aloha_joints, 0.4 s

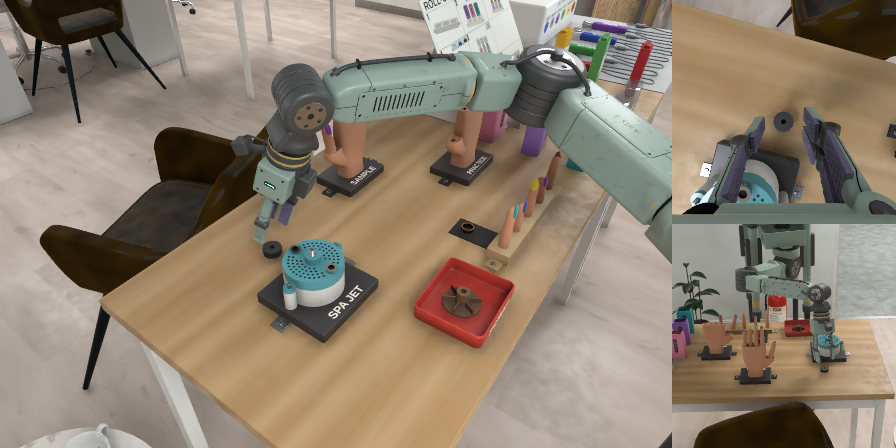R joints 47 101 -85 93 87 -81 -135, 843 7 71, 32 0 -95, 4 -100 1, 49. Torso joints 600. Base. Camera 462 513 579, 35 -69 -64, -90 -44 -3
[0.813, 1.762, -1.486, 1.616, 1.527, -1.419, -2.359, 0.40, 0.600, 0.000, 0.000, 0.000]

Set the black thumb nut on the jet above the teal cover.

[0.664, 1.727, -1.519, 1.330, 1.670, -1.604, -2.514, 0.41, 0.600, 0.000, 0.000, 0.000]
